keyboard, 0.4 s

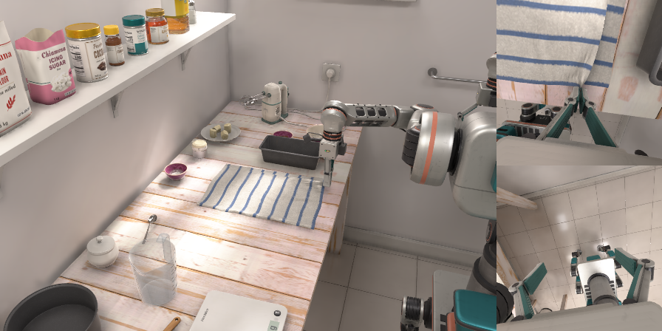R 824 724 1390, 0 100 0, 94 0 -34, 144. L 280 886 1338, -1 100 -4, 41 4 91, 2. Camera 1720, -1 52 85, 100 1 0

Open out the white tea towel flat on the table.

L> a19 r53 s61 i4 q1 l1 z2
